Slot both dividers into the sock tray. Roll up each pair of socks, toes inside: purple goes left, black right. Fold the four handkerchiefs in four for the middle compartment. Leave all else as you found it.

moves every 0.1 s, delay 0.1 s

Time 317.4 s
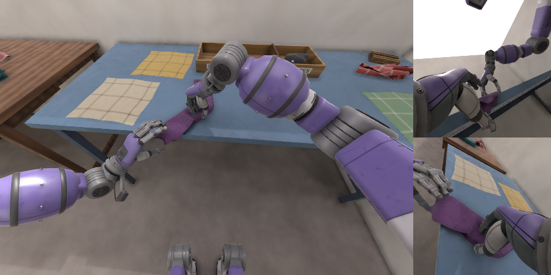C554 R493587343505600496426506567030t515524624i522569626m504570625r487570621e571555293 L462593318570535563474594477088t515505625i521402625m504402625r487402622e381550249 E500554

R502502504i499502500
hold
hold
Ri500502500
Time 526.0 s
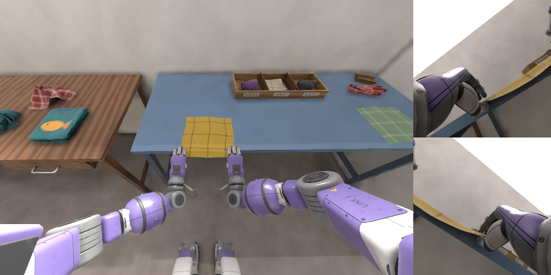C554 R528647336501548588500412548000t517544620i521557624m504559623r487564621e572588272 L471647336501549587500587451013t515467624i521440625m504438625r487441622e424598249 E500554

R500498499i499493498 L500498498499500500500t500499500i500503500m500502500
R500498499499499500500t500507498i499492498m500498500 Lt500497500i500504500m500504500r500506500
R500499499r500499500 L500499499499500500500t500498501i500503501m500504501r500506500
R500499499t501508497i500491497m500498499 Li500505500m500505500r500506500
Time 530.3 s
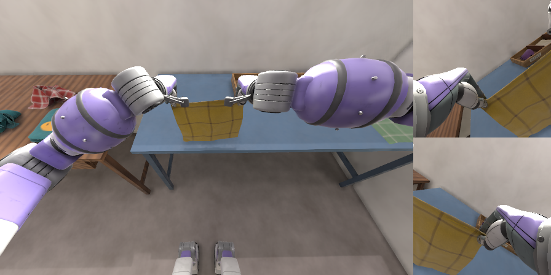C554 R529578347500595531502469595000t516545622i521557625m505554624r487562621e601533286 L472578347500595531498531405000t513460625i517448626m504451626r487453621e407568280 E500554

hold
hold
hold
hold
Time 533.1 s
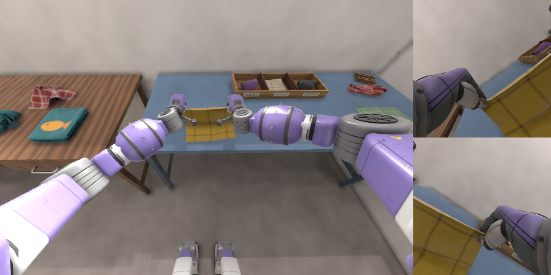C554 R529616381500585553501447585000t516545622i521557625m505554624r487562621e583557292 L472615382500585553499553415000t513460626i517448626m504451626r487453621e422582278 E500554

hold
hold
R501503497501499500500 L500504496501499500500
R501507493502499500500 L501507491502498500500
R502512489503499500500 L502511485503498500500
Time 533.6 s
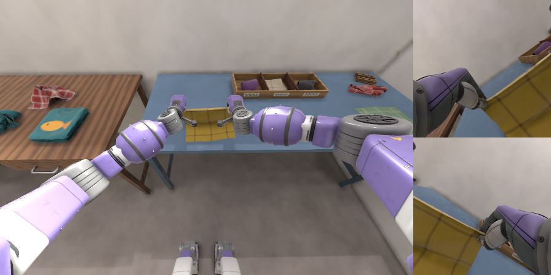C554 R529617380500584554500446584000t516545622i521557625m505554624r487562621e584558291 L472617380500584554500554416000t513460626i517448626m504451626r487453621e423583276 E500554

R503514487505498500500 L502514482504498500500e500511484
R503515486505498500500 L503516481505498500500e501512484
R503516487504498500500e503509493 L503516482505498500500
R503518488504498500500 L503518482504498500500
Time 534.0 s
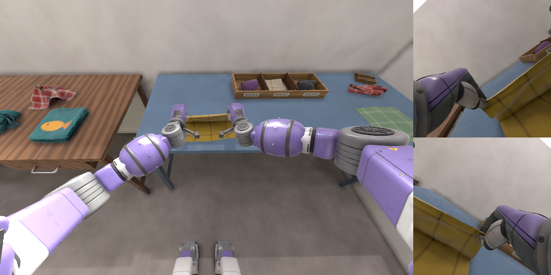C554 R530622375499581559498441581000t516545622i521557625m505554624r487562621e585562288 L473622373498581559502559420000t513460626i517448626m504451626r487453621e423587271 E500554

R503517489504498500500 L503517484504498500500
R503519489504498500500 L503519484504498500500
R503519489504499500500 L503520485503498500500
R502520490503499501500 L503521485503499500500
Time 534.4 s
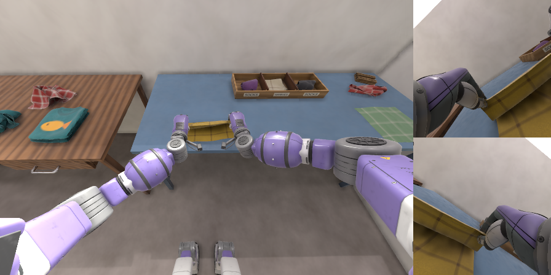C554 R531631369497577564496436576000t516545622i521557625m505554624r487562621e585569284 L474631365496577564505564424000t513460626i517448626m504451626r487453621e426594262 E500554

R502520492503498501500e495510495 L503520487503499501500
R502520492e493509497 L502520488502499501500
R502518494502499500500 L502518491502499500500
R501515495 L501516493502499500500
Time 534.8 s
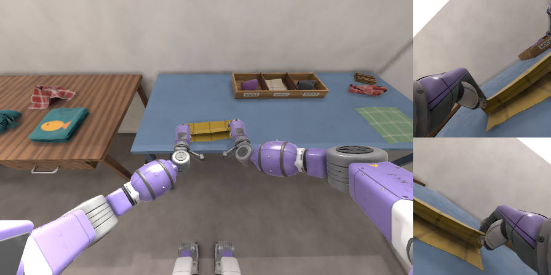C554 R532640366495574567495433574000t516545622i521557625m505554624r487562621e582573282 L475640360495574567506567426000t513460626i517448626m504451626r487453621e429596258 E500554

R500511496501500500500 L500511496
R500504499501500500500 L500504498
L500502499
hold
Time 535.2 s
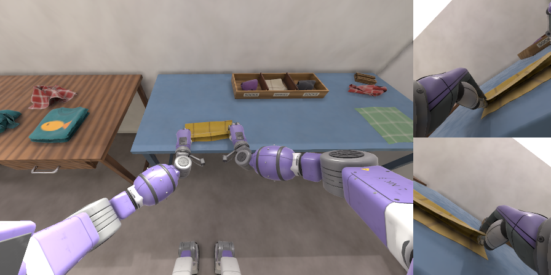C554 R532642365495573568494432573000t516545622i521557625m505554624r487562621e581575281 L475642359495573568506568427000t513460626i517448626m504451626r487453621e431597257 E500554

hold
R500500499t501511496i500489496 L500499500
R500499499t501510496m500498499 Lt503480493i503513495m500504497r500499501
R500499499t500505498i499492497m499500500r500499500 L500499499t502494497i503504498m500496499r500493501
R500498499t499496501i499499499m499503501r500499501 L500498498t501498498i503501499m500498499r501495500
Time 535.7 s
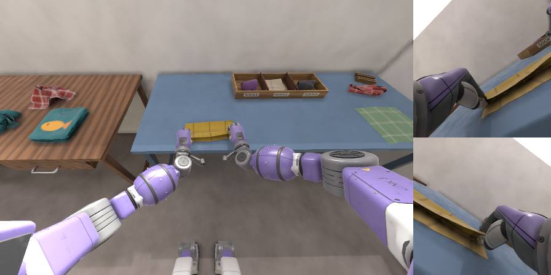C554 R532642365495573568494432573000t516545622i521556625m504554624r487562621e581575281 L475642359495573568506568427000t515460625i520447626m504449625r487451622e430597257 E500554

R500498499t499488502i499505500m500507501r500500501 L500498498t500505499i502494500m501492500r500491500
R500498498i500504500m500505501r500499501 L500498498t500502499i501497499m500496500r500497500
R500498498t500488502i500508501m500507501r500503500 L500498498t501507499i501492499m500493500r500493500
R501498497t500495501i500503501m500503501r500502500 L500498497t500503500i500497500m500498500r500497500
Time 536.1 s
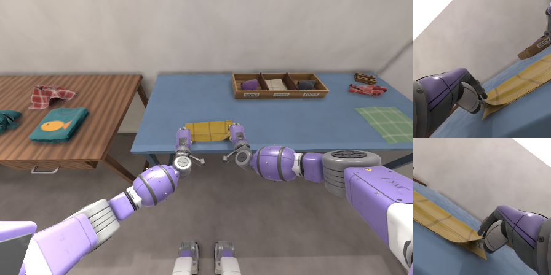C554 R532641364495573568494432573013t515533624i521561625m504561625r487561622e582575280 L475641358495573568506568427005t515463624i521443625m504443625r487443622e430597256 E500554

R501497492t500494500i500506500m500506500r500506500 L500496493t500507501i500493501m500493501r500492500
R500495486t500498500i500502500m500502500r500502500 L500494488t500504501i500497501m500496501r500495500
R499492479t500495500i500505500m500506500r500505500 L501492480t500509500i500492500m500491500r500491500e489501489
R500490473m500504500 L502490476t500502500i500499500m500499500r500499500e486500487
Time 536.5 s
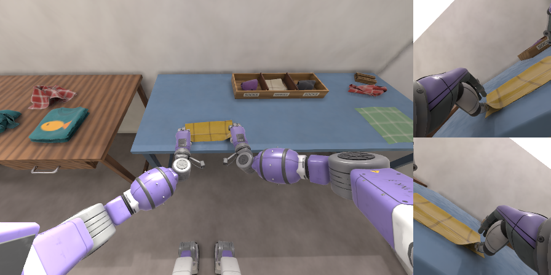C554 R532639358495573568494432573023t515528624i521566626m504566625r487566622e586574278 L476639352495573568506568427019t515470624i521436626m504436626r487435622e427597253 E500554

R501491475501501500500 L504489483497505501500t500505500i500495500m500495500r500495500
R502493482502501500500e508498495 L507490494493510501500t500502500i500498500m500498500r500498500
R502494485502501500500t500499500i500501500m500501500r500501500 L508490501491512501500t500507500i500492500m500492500r500492500
R503494486503501500500t500499500r500501500 L509490503490512500500t500501500i500499500m500499500r500499500
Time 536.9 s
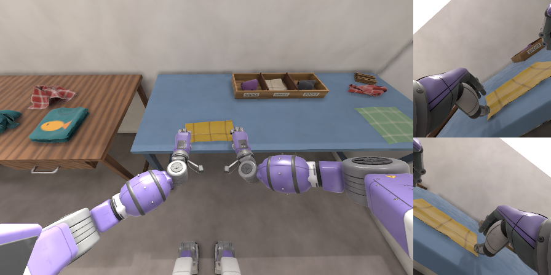C554 R532635349496572569495430572029t515525624i521569626m504569625r487569622e591573275 L478634348501579561496561421029t515475624i521431626m504431626r487430622e419595252 E500554

R503494485503501500500 L510489502490512500500t500505500i500495500m500495500r500495500
R503493485502501500500 L510489502491513501500t500502500i500499500m500499500r500499500
R503494486502501500500 L510491504491512501500t500507500i500493500m500493500r500493500
R502496488502501500500 L510493506491511501500t500502500i500499500m500499500r500499500
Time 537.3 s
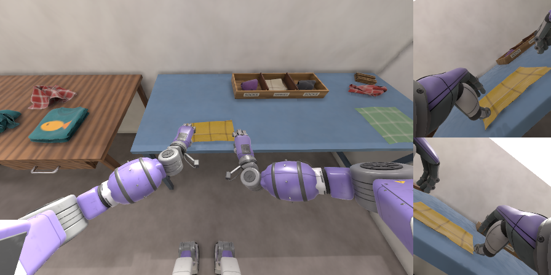C554 R534633343497570572496428569030t515524624i521569626m504570625r487570622e594573272 L482631349509586550482551416036t515479624i521428626m504427626r487427622e414590258 E500554

R502498490502501500500 L511495509492510502500t500506500i500494500m500494500r500494500
R501499492 L512498512493508503500t500502500i500499500m500499500r500499500
R500499492501501500500 L513500513493508503500t500507500i500493500m500494500r500494500
R501499493e500500500 L512500514493508504500t500501500i499499500m500499500r500499500
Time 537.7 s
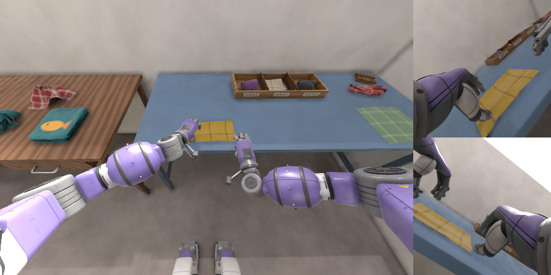C554 R534631339498568574497426568030t515524624i521569626m504570625r487570622e595574270 L488629352512592538468540414046t515484624i522423626m504423626r487422622e413583268 E500554

R501499493501501500500 L511500514493508504500t500506500i499494500m500494500r500494500
R501499493501501500500 L511500514493508503500t501502500i500499500m500498500r500498500
R500500492501501500500 L512500514493508503500t501507500i500493500m500493500r500493500
R500500492 L512500513493508504500t500502500i500498500m500498500r500498500
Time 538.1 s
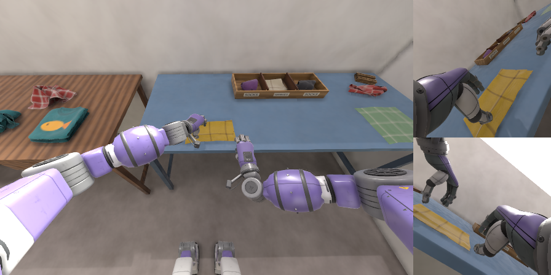C554 R535631336499567575498425567030t515524624i521569626m504570625r487570622e595574269 L493630358511596527456529415056t515488624i521418626m504418626r487417622e416576279 E500554

R500500492501501500500 L512500513493508504500t500506500i500494500m500494500r500494500
R501500492 L512500514493508503500t500503500i500498500m500498500r500498500e516476526
R501499493501501500500 L512500513493508503500t500508500i500493500m500493500r500493500
R501499493 L512500513493508503500t500503500i500497500m500497500r500497500
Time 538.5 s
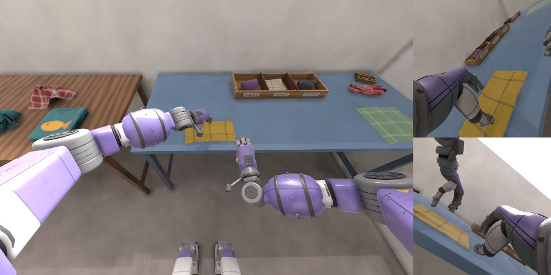C554 R535631332500566575499425566030t515524624i521569626m504570625r487570622e596575267 L498630363508598516444518419066t515494625i521413626m504413626r487412622e423567290 E500554

R500500493501501500500 L512501512493508503500t500507500i500493500m500493500r500493500
R500500493 L510500512494507503500t500504500i500496500m500496500r500496500
R500500495 L508499509496505502500t500507500i500493500m500493500r500493500
R501499497 L506499506497503502500
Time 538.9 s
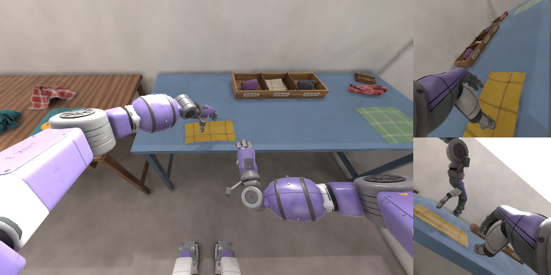C554 R535631329501565576500424565030t515524624i521569626m504570625r487570622e596576266 L503630369505600505434507425083t515502625i521404626m504405626r487404622e434559299 E500554

hold
R500500499
L500501500
hold
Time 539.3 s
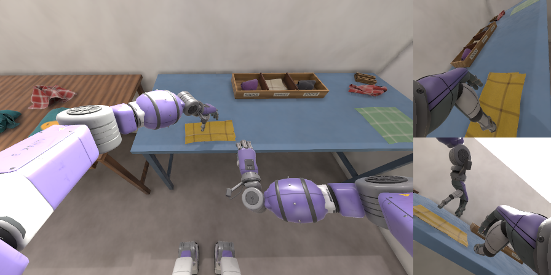C554 R535631329501565576500424565030t515524624i521569626m504570625r487570622e596576265 L504630369503600504433505426089t515505625i521401626m504402626r487401622e436558300 E500554

hold
L500505500500502500500
L500510499500505500500t500502500i500498500m500498500r500498499
L500515499499506501500
L500518500499507501500t500502500i500498500m500497500r500497500
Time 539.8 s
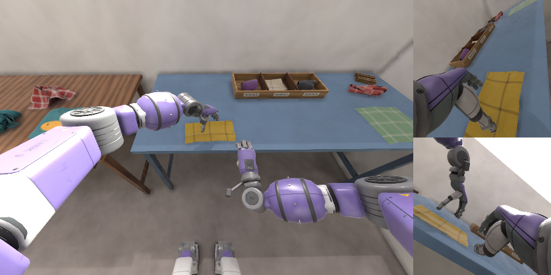C554 R535631329501565576500424565030t515524624i521569626m504570625r487570622e596576265 L504633369503600503430505429092t515507625i521400626m504401626r487400622e439560300 E500554

L501521499499508501500
L500520499499508501500t500501500i500499500
L500515499499506501500
L500510499499504501500
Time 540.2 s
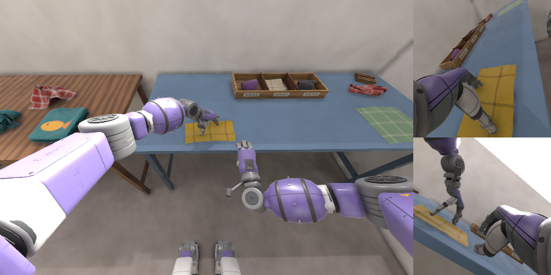C554 R535631329501565576500424565030t515524624i521569626m504570625r487570622e596576265 L504641369502600501423503436094t515508624i521400626m504398626r487397622e444564298 E500554

L500505500500502501500
hold
hold
hold
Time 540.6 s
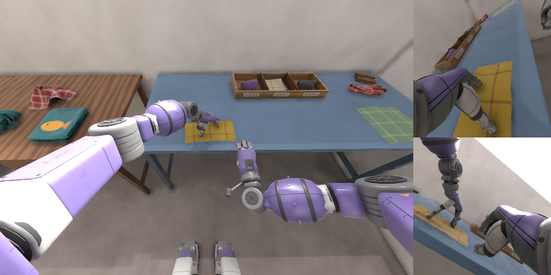C554 R535630329501565576500424565030t515524624i521569626m504570625r487570622e596576265 L504643369501600501421501439095t515508624i521398626m504398626r487397622e448566298 E500554

L500501500
hold
L500502500
hold
L500502500
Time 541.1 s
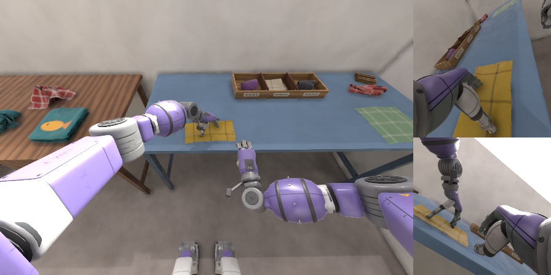C554 R535631329501565576500424565030t515524624i521569626m504570625r487570622e596576265 L504644369501600501421501439095t515508624i521398626m504398626r487397622e448566298 E500554

L500502500
L500502500500499500500
L500502500500496500500
L500502499500492500500
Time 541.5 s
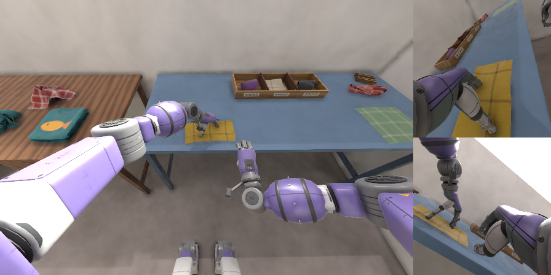C554 R535630329501565576500424565030t515524624i521569626m504570625r487570622e596576265 L504645369501600501422501438095t515509624i521398626m504398626r487397622e448566298 E500554

L499502499500489500500m500499499
L499502500500487500500t501500500
L499502500500486500500
L500502499500486500500
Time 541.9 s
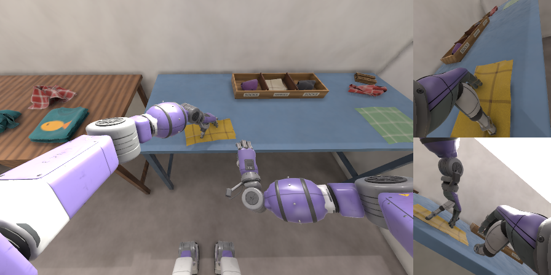C554 R535631329501565576500424565030t515524624i521569626m504570625r487570622e596576265 L504645369501600501433501426096t513509624i521398626m504397625r487397622e445565298 E500554

L500502499500486500500t503499501
L499501499500487500500m500501501
L499502499500487500500t503498501
L499502499500486499500
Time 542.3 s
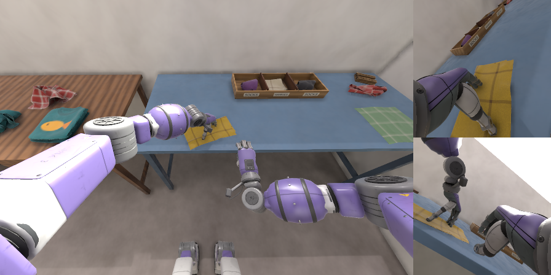C554 R535631329501565576500424565030t515524624i521569626m504570625r487570622e596576265 L504645368500600501449501414096t515509624i521398626m504398625r487397622e444565298 E500554

L499502499500486500500
L499503499500486500500
L500503499500486500500
L499502499500486500500
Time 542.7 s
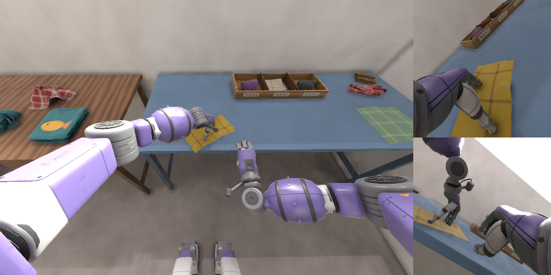C554 R535631329501565576500424565030t515524624i521569626m504570625r487570622e596576265 L504645368501600501465502406096t515509624i521398626m504398626r487397622e445567297 E500554

L498502499500486500500
L498502499500486500500
L499502498500487500500
L499502498500486500500
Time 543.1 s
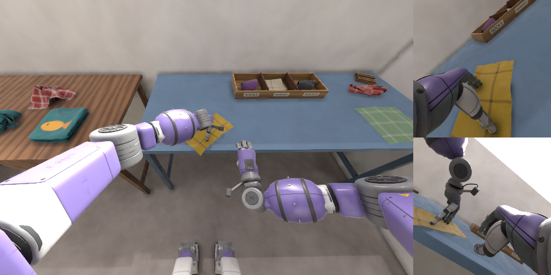C554 R535631329501565576500424565030t515524624i521569626m504570625r487570622e596576265 L503645368501600501487501401096t515509624i521398626m504398626r487397622e447570295 E500554

L499502499500486500500m499501500
L499502499500486501500
L498502498500486501500
L498502498500486500500
